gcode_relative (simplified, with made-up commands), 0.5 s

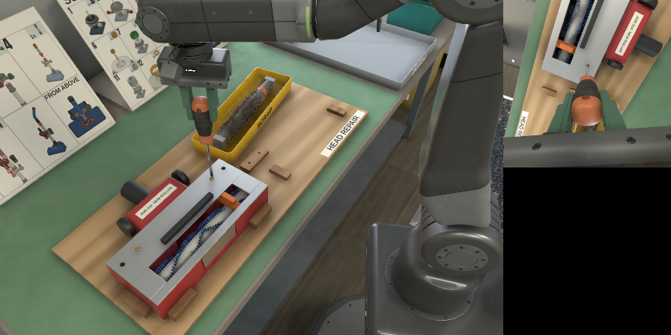R 517 -109 1123, 0 0 -100, 100 3 0, 31. Base. Camera 306 434 1600, 15 -66 -74, -98 -19 -3

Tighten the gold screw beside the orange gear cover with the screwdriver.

G91 G1 X1.9 Y0.9 Z0.0 A-0.2 B0.0 C63.1 S21.8
